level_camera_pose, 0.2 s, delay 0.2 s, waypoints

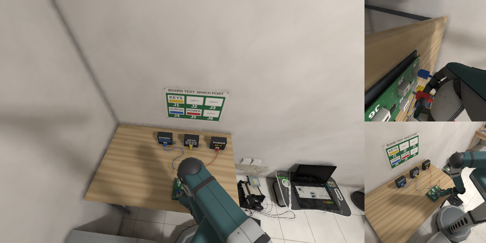R 29 962 254, 14 51 85, -99 2 15, 2, tips 18 33 107, 19 57 109, 6 45 63. Base. Head 38 51. Camera 1028, 0 77 64, 100 0 0
R507740313514551585401502515002t500500500i500500500m500500500 B500500500 E500500

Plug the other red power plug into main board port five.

R507743313514551585401502515000t501513493i502486491 E498500
